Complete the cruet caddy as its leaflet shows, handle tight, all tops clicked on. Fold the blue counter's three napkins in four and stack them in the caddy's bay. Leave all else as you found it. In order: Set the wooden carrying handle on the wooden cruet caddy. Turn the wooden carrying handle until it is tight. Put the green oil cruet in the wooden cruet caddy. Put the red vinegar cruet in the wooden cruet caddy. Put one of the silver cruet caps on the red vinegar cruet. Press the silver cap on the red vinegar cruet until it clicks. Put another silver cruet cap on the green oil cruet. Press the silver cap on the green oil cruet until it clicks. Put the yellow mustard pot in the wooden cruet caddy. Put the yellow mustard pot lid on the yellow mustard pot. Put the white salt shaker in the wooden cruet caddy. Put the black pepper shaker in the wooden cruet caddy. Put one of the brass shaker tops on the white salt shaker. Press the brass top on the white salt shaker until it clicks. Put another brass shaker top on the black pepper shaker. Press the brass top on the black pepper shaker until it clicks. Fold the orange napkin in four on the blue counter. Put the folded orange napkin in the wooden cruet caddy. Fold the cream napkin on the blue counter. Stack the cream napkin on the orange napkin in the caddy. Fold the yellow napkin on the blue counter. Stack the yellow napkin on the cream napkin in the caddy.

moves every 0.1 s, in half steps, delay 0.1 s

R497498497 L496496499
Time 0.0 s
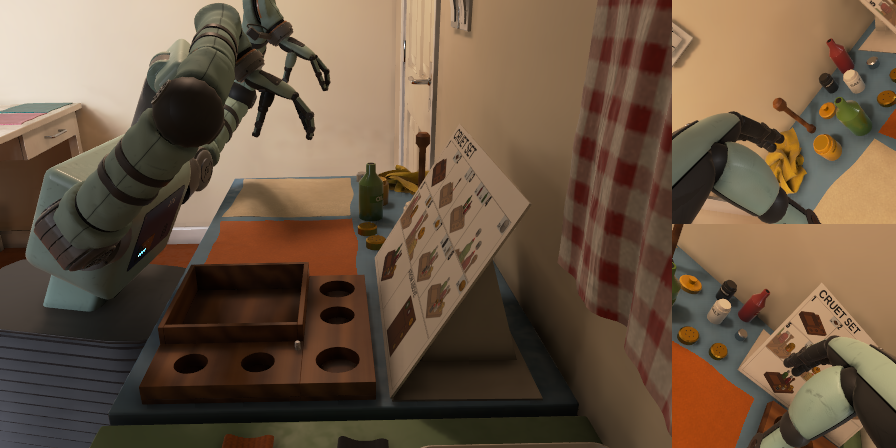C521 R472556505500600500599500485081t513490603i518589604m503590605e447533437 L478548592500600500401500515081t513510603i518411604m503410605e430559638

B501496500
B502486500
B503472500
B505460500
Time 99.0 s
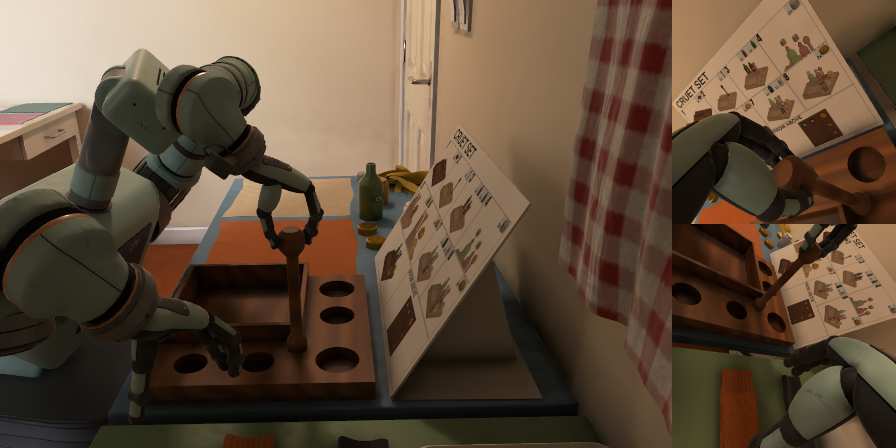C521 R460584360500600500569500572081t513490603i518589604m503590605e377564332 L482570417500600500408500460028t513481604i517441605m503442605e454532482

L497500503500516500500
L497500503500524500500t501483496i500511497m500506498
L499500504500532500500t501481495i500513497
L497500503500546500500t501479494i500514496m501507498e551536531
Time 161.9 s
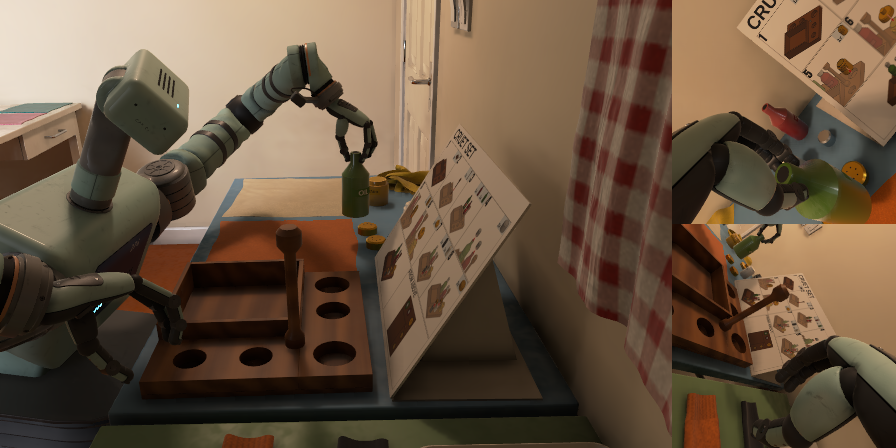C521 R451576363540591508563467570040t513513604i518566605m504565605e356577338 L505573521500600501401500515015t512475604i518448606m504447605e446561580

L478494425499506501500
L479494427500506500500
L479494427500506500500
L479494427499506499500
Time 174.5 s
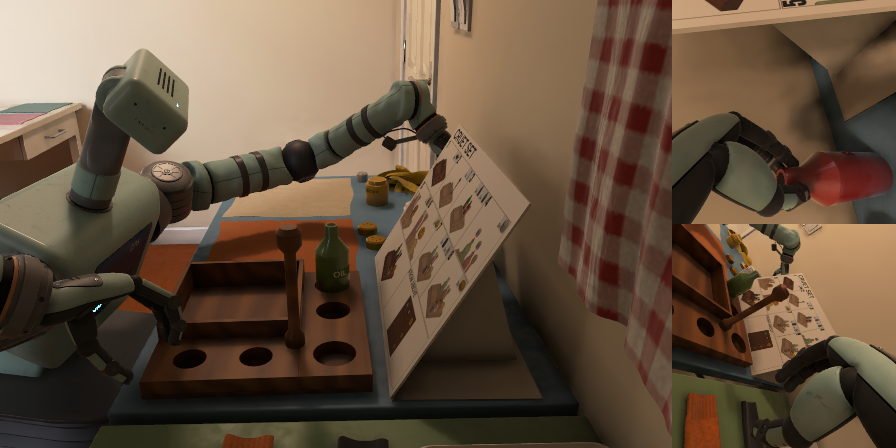C521 R451576363540591508563466570040t513513604i518566605m504565605e356577338 L558589520536591522448500586016t513476604i517448606m503447605e475583558

Lm500504498
L497494500t501487496
L497486500
L496474501t501486496
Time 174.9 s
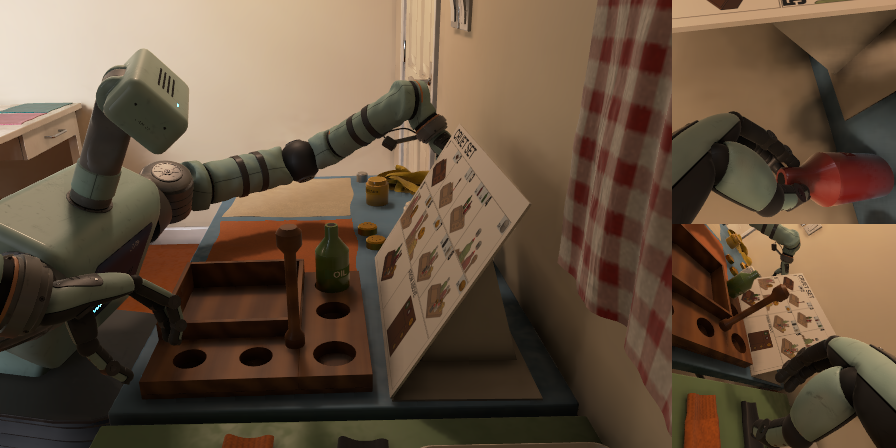C521 R451576363540591508563467570040t513513604i518566605m504565605e356577338 L558589520536591522448500586015t513476604i518449606m503448605e475583558

L494458503
L494444503
L493432501t501484495i499511496m501505498
L487426502t501483495i499512496
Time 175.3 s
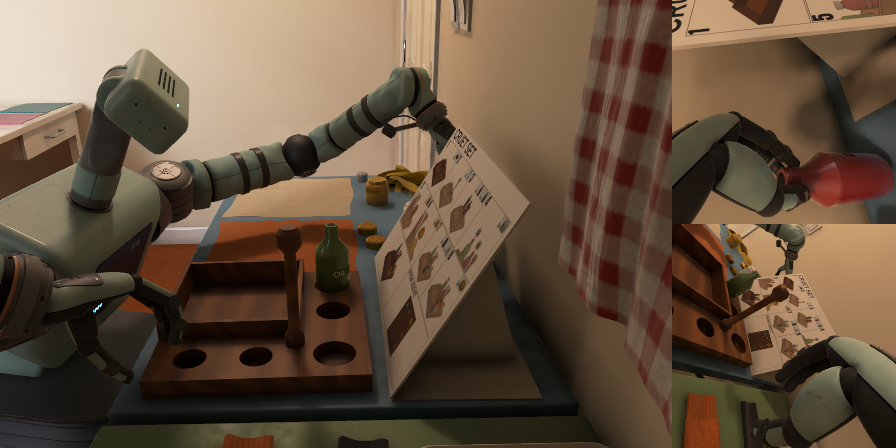C521 R451576363540591508563467570040t513513604i518566605m504565605e356577338 L558579520536591522448500586015t513476604i518449606m503448605e476577555

L470430502
L451440502
L435456501t502483495
L426470498
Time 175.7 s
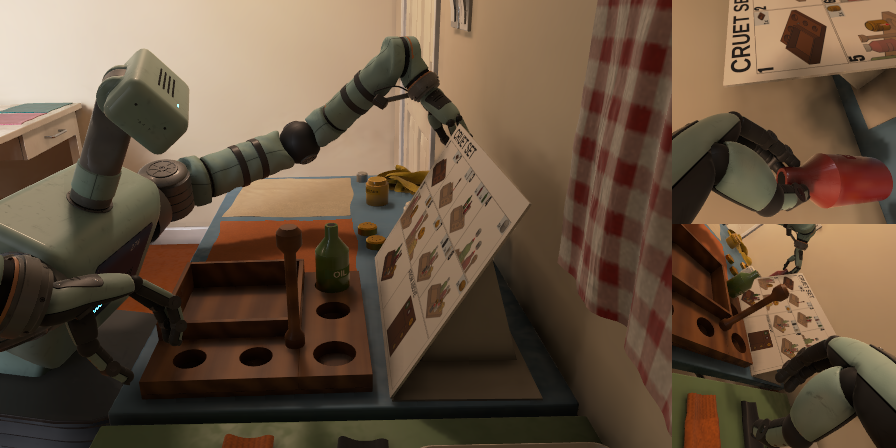C521 R451576363540591508563466570040t513513604i518566605m504565605e356577338 L550566520536591522448500586015t512476604i519449606m504448605e473571558

L422478497
L422478494
L424478490
L425476482500498500500
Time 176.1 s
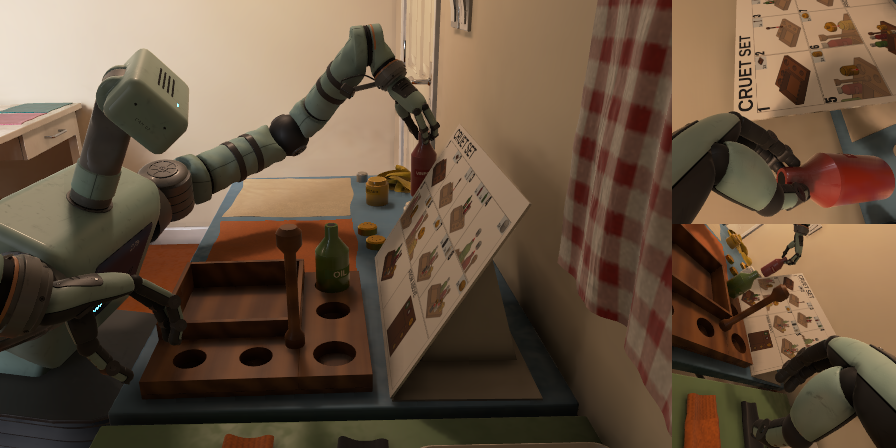C521 R451576363540591508563466570040t513513604i518566605m504565605e356577338 L534561519537590522448500586015t513476604i519449606m504448605e466569566

L430476471
L436478460
L444478448499498501500
L453480440
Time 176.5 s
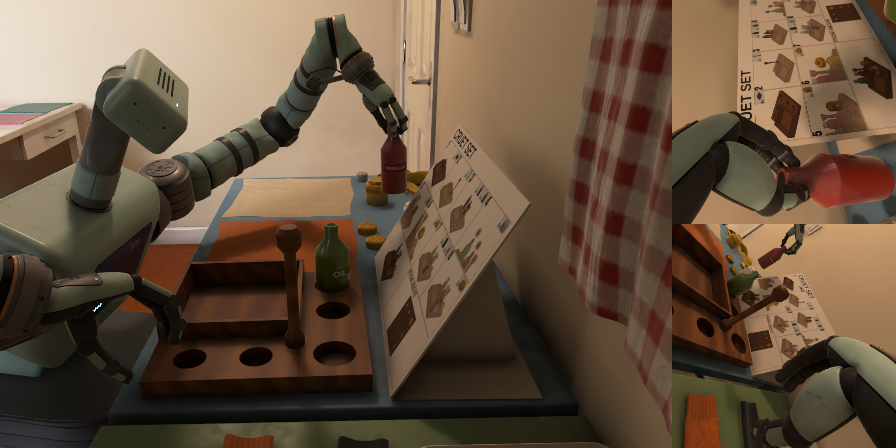C521 R451576363540591508563467570040t513513604i518566605m504565605e356577338 L520557512537590523447500585015t513476604i519449606m504448605e464564567

L462482433499498501500
L472482428499496501500
L477484427
L477484427500498500500
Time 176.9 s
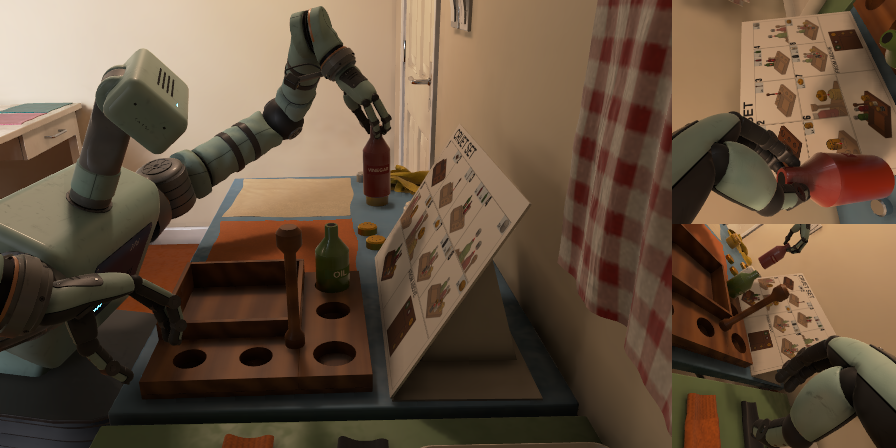C521 R451576363540591508563467570040t513513604i518566605m504565605e356577338 L513554496535591523445500583015t513476604i519449606m504448605e468558558

L478484428500498500500
L479484427500498500500
L479484427499496499500
L478484428499496499500
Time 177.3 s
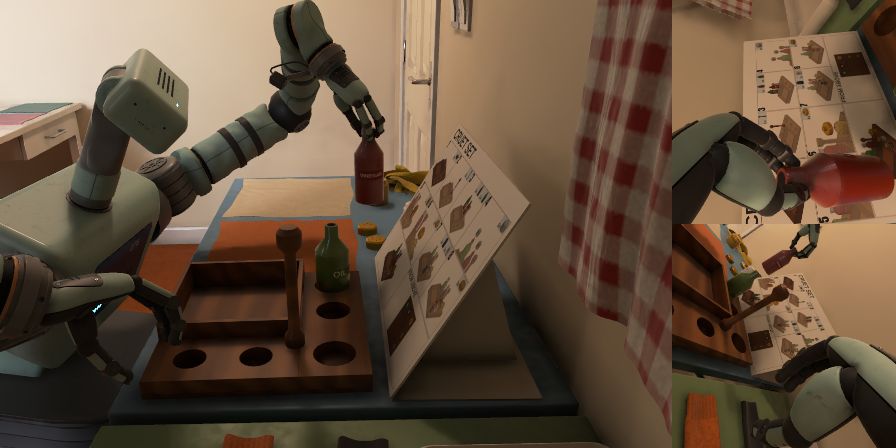C521 R451576363540591508563467570040t513513604i518566605m504565605e356577338 L508551480535591525443499582015t513476604i519449606m504448605e472551546

L477486430
L474490430500498500500e512484436
L472494431
L469496431
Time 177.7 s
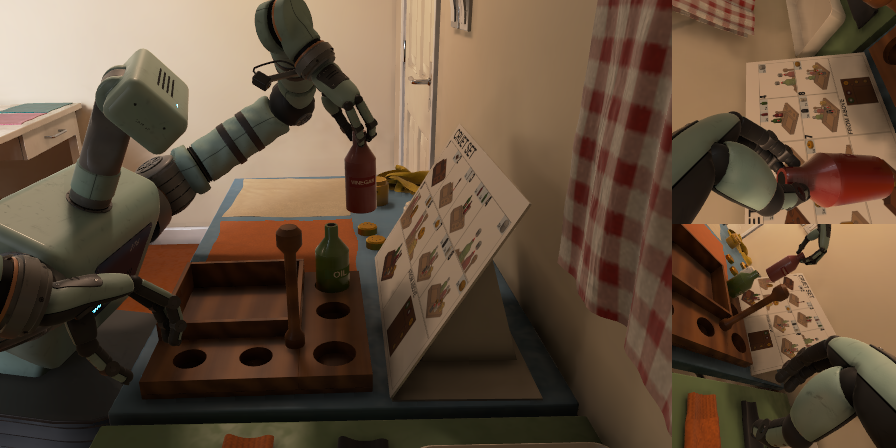C521 R451576363540591508563467570040t513513604i518566605m504565605e356578338 L504550463534591526441499581015t513476604i519449606m504448605e474546532

L465500433
L462506438
L467516445497500500500
L473526456
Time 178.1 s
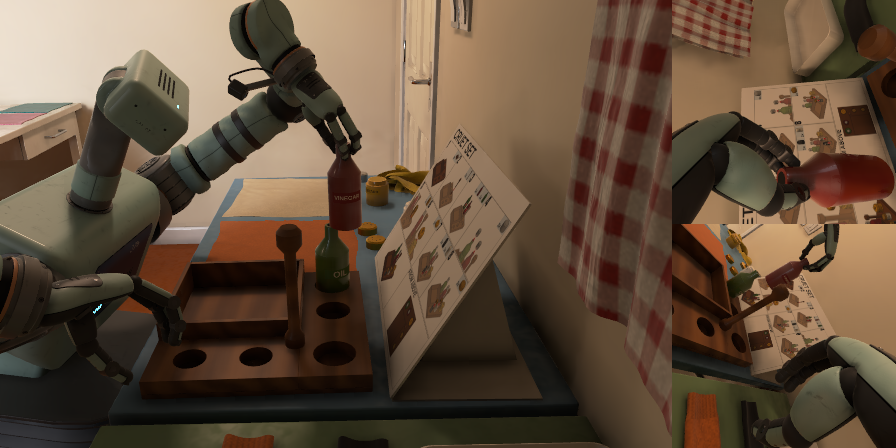C521 R451576363540591508563466570040t513513604i518566605m504565605e356578338 L497551448534590526441499581015t513476604i519449606m504448605e474542521

L480536472
L490542487
L494542497
L496538501e517530500
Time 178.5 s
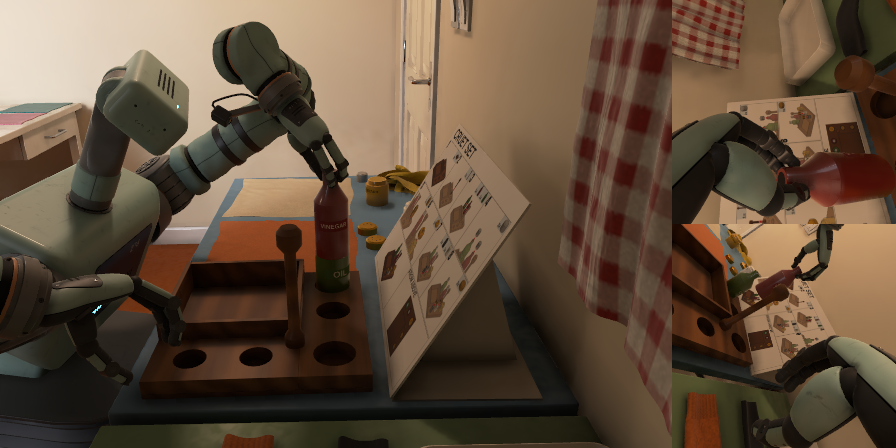C521 R451576363540591508563466570040t513513604i518566605m504565605e356578338 L494561442534591525441500581015t513476604i519449606m504448605e476546519

L497538503t503483495i498513495
L497538503
L497538503
L497538503
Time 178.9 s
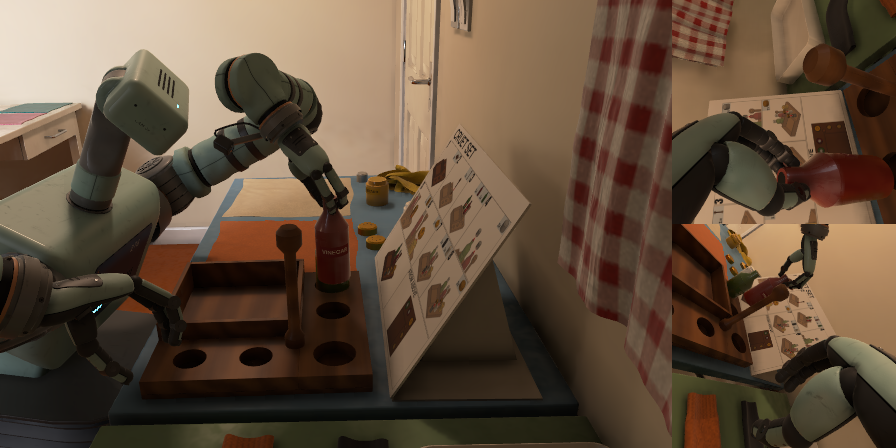C521 R451576363540591508563466570040t513513604i518566605m504565605e356577338 L493570442534591525441500581015t514476605i518449606m504448605e479551520

L497534503
L499530501
L499524501
L497516503
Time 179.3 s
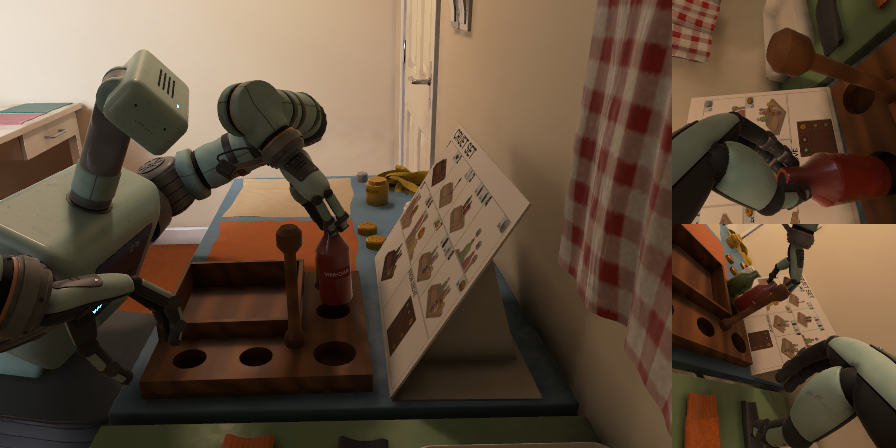C521 R451576363540591508563466570040t513513604i518566605m504565605e356577338 L494579442534591525441500581015t514476605i518449606m504448605e480555521

L497504503
hold
hold
Lt500483495
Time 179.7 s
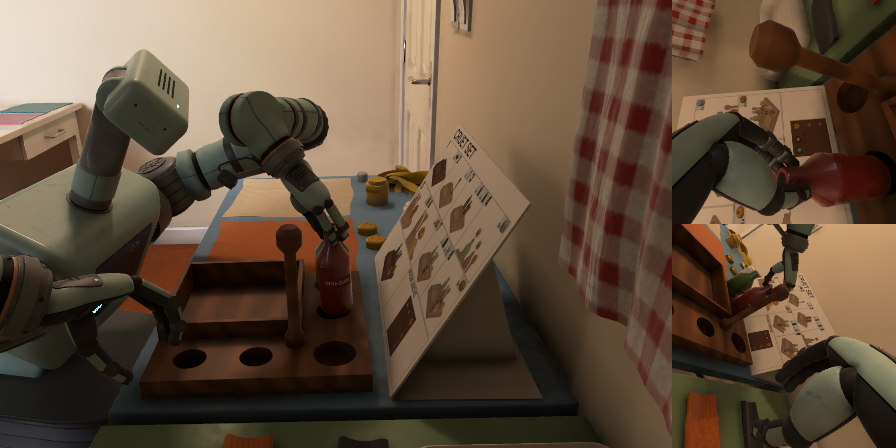C521 R451576363540591508563466570040t513513604i518566605m504565605e356577338 L493580442534591525441500581015t514476605i518449606m504448605e480556521

hold
L497496503
hold
hold
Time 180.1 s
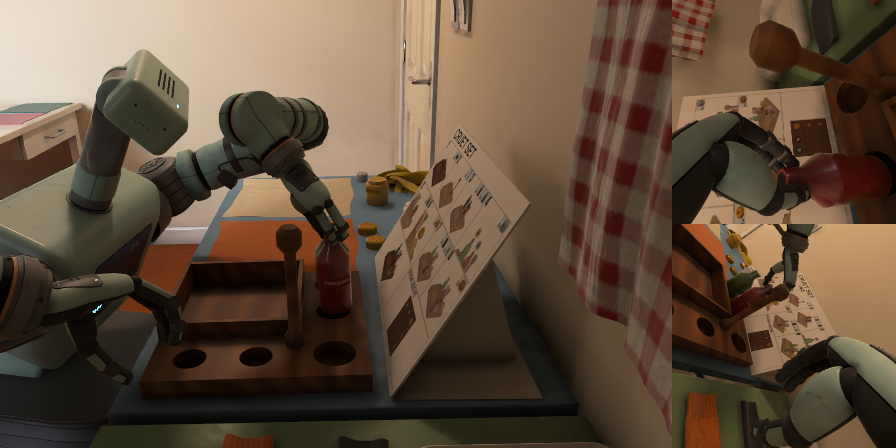C521 R451576363540591508563466570040t513513604i518566605m504565605e356577338 L493580442534591525441500581015t513476605i518449606m504448605e481556521

L497498503501500499500
L496500501
L496502499
L496504499501500501500
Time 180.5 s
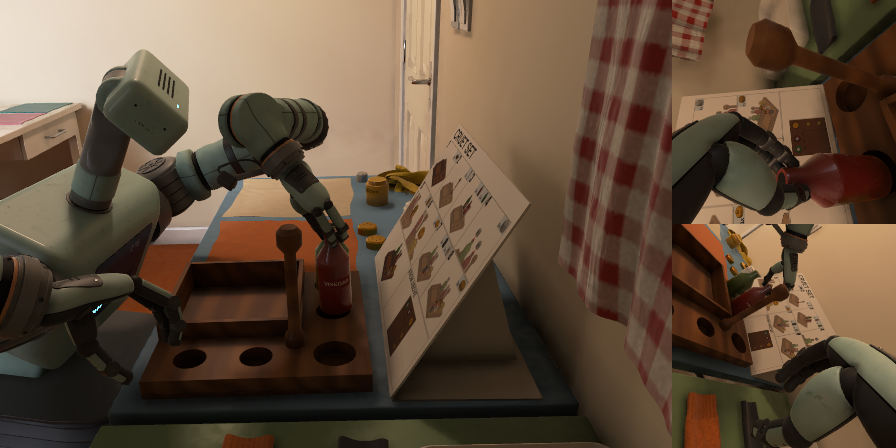C521 R451576363540591508563466570040t513513604i518566605m504565605e356577338 L493581442534590525441500581015t513476605i518449606m504448605e481556521

L494508500
L496510501
L497510503
L499510501
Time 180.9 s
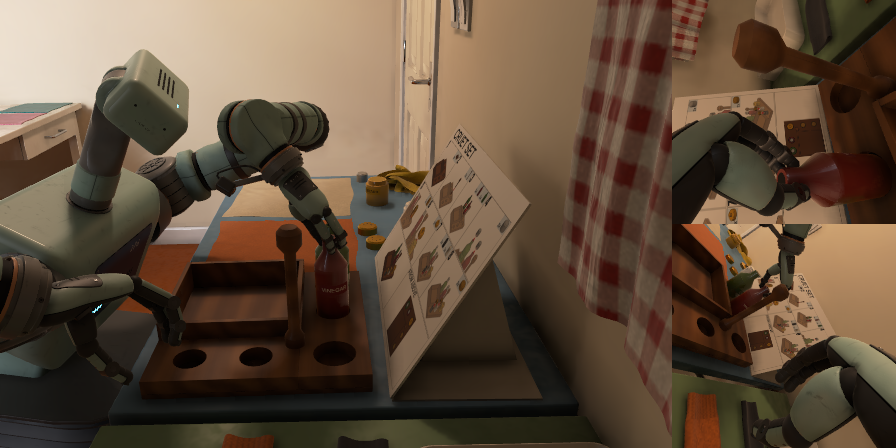C521 R451576363540591508563466570040t513513604i518566605m504565605e356577338 L493584442534590526441499581015t513476605i518449606m504448605e481557520

L499508501
L497506503
L497502503
hold
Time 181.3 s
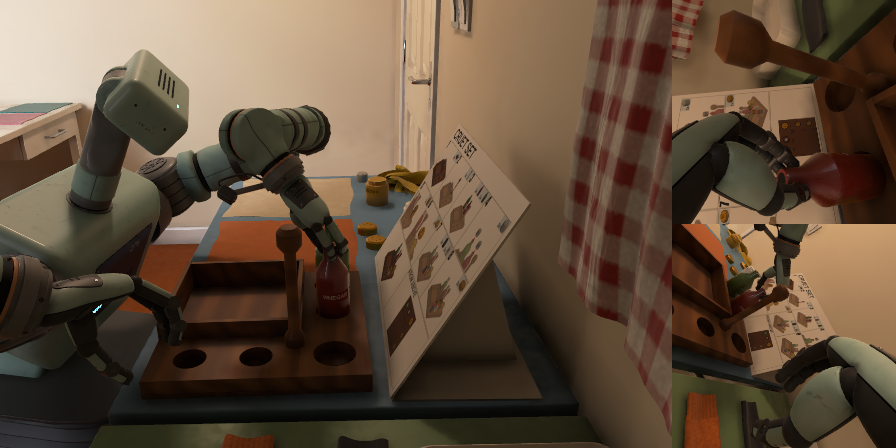C521 R451576363540591508563466570040t513513604i518566605m504565605e356577338 L493587442534590526441499581015t513476605i518449606m504448605e482558520

hold
Lt500491498i500506498m500503499
Lt501500500i500501500m500501500
L497498503t500501500i500499500m500499500
Lt500501500i500498500m500498500
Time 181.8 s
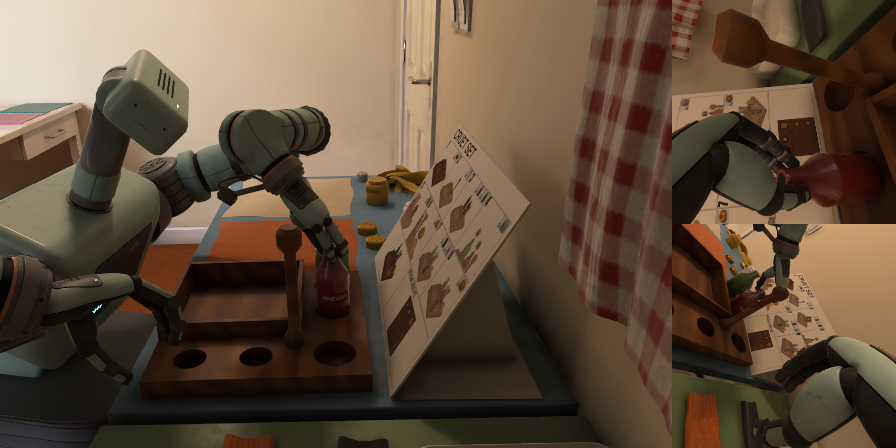C521 R451576363540591508563466570040t513513604i518566605m504565605e356577338 L493587442534591526441499581017t513478605i518448606m504448605e482558520

Lt500501500i500498500m500497500
Lt500502500i500497500m500497500
L499496501t500507499i500490499m500491499
Lt500512499i500486499m500487499
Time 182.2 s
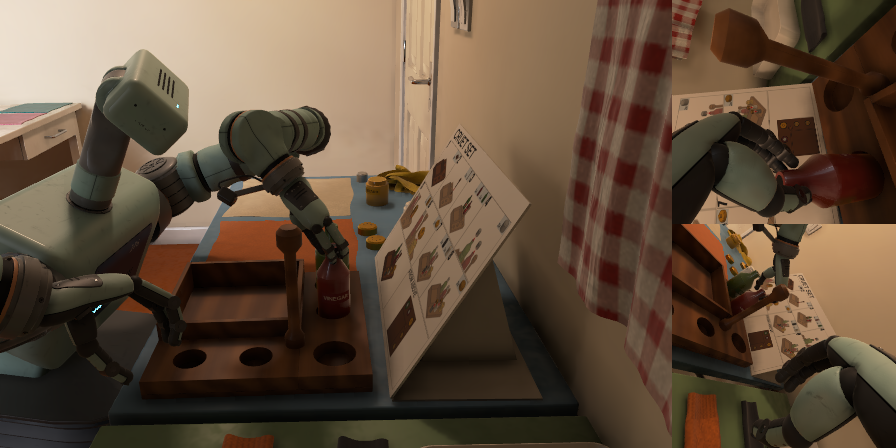C521 R451576363540591508563466570040t513513604i518566605m504565605e356577338 L493587442534591526441499581022t513479605i518446606m504444605e482558520

Lt500509500m500489500
hold
hold
hold
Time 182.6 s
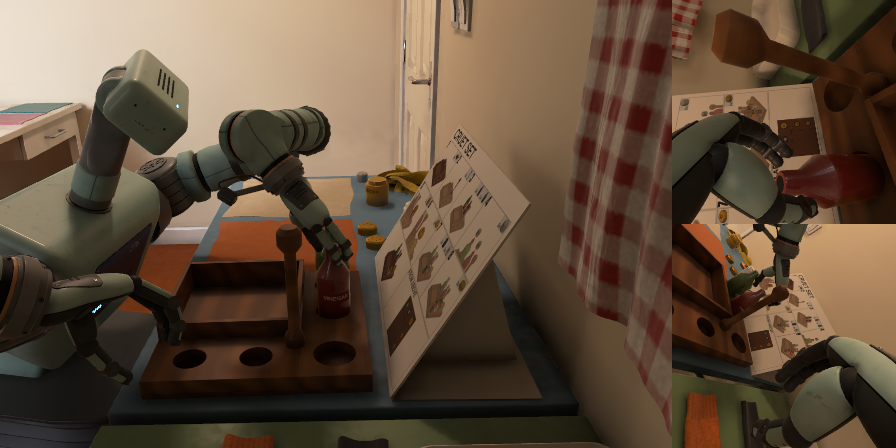C521 R451576363540591508563466570040t513513604i518566605m504565605e356577338 L493587442534591526441499581045t513489605i518432605m504432605e482558520

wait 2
L497484503t500503500i500497500m500497500
L497470503
L499452504e496488499
L500440511499496499500
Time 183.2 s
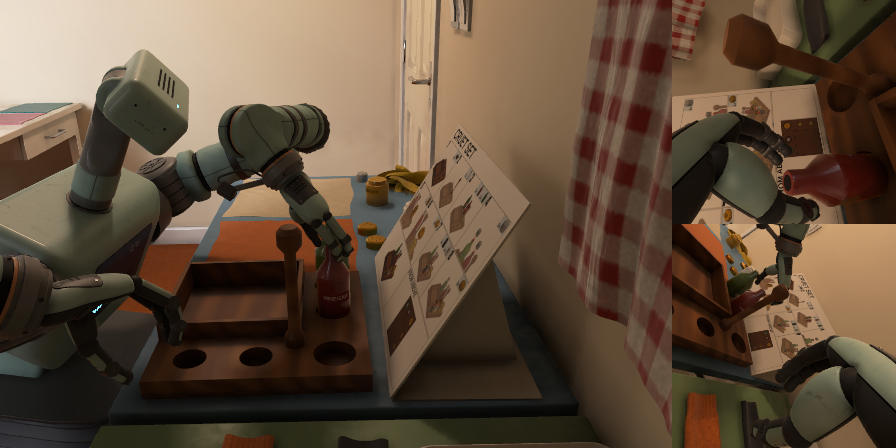C521 R451576363540591508563466570040t513513604i518566605m504565605e356577338 L493583442533591526441499581049t513491605i518430605m504430605e481556520

L503442537496488501500
L506450565493480504500
L507468585490474507500
L510484593489470506500
